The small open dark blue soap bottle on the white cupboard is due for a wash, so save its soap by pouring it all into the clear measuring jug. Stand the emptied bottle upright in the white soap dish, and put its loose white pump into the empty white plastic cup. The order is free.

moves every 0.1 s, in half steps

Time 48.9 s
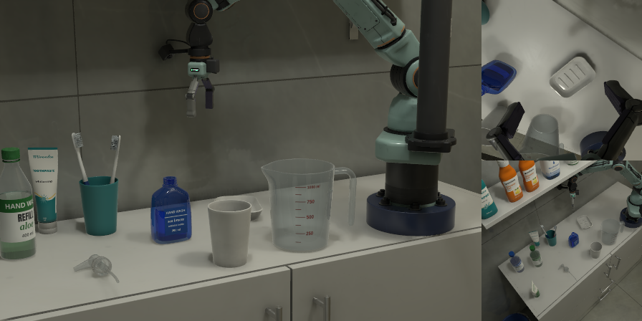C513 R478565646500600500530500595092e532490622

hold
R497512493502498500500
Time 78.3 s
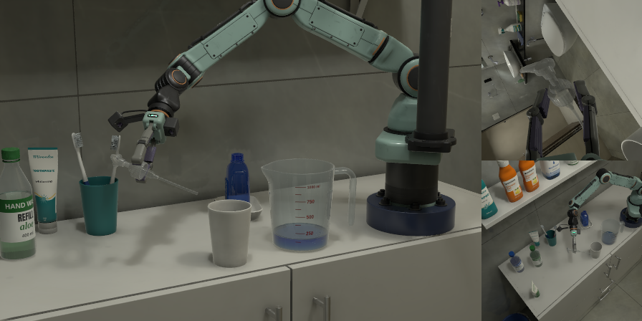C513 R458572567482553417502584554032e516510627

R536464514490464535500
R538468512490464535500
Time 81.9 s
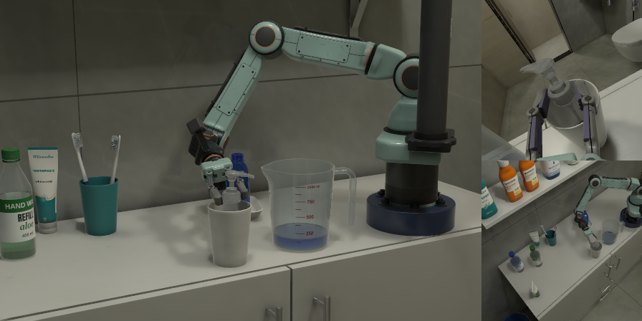C513 R493588577527523406404515476032e511529645

hold
R500498500500500500518
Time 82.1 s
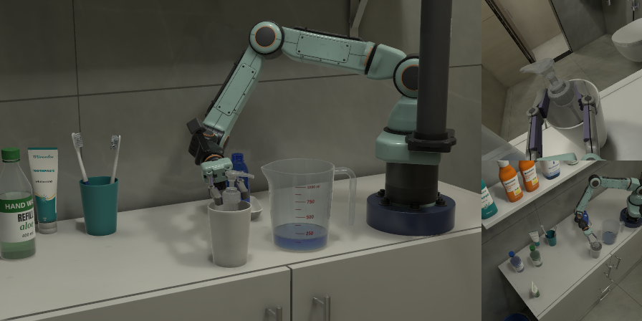C513 R493588577527523406404516476032e511529645

hold
hold
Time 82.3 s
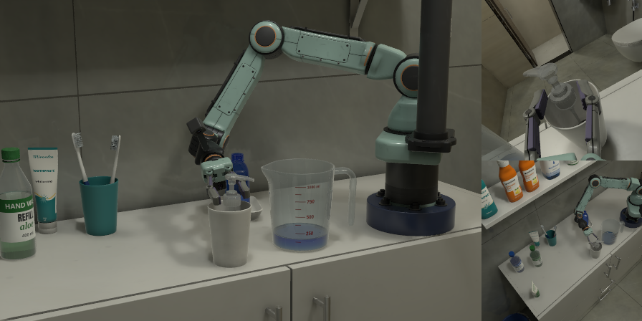C513 R493588577527523406404515476046e511529645

hold
hold
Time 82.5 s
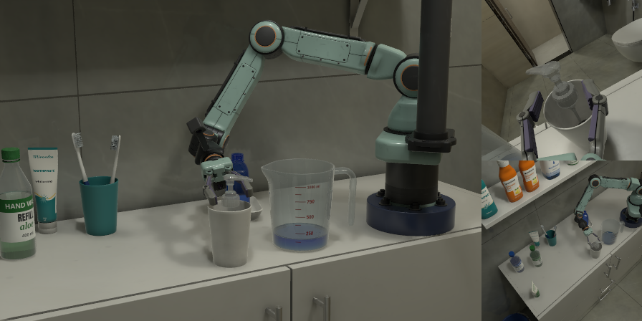C513 R493588577527523406404516476050e511529645

hold
R496498509
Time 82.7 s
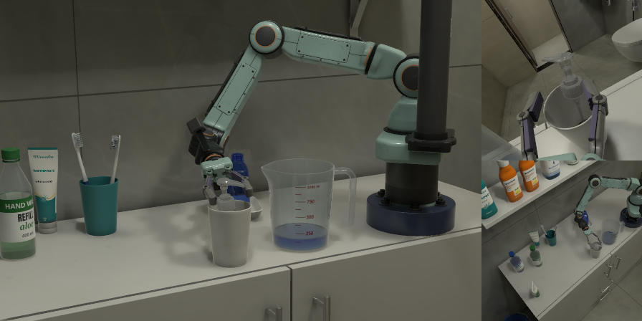C513 R493588577527523406404516476050e511529645

R488496526498500498500
R479486549499500496516e509510541
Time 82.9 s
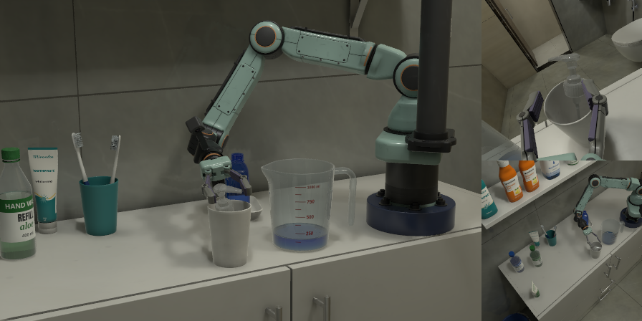C513 R492587578527522406404516476050e511529646

R472476572501502496500e519508563
R468458581501502496535e525498573
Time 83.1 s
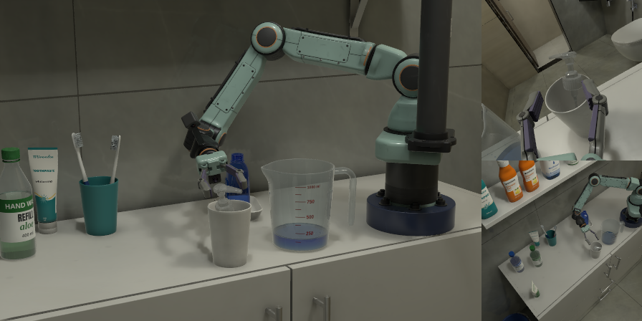C513 R490585584527522406404517477050e512530650

R464442578502504498500e530488568
R465432566502504500540e528482557
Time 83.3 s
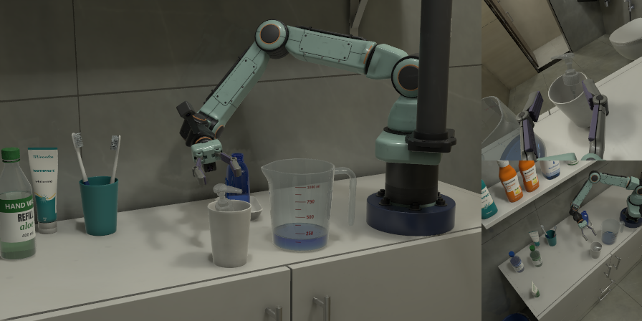C513 R488582589526522406404518477051e515530656

R470436553502504500540
R480450537500504500530
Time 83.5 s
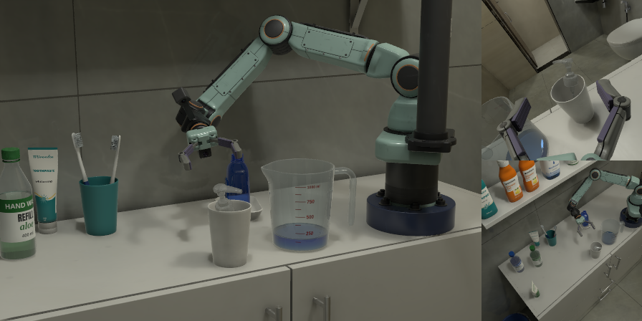C513 R485576594525523406404518479088e517528660

hold
hold
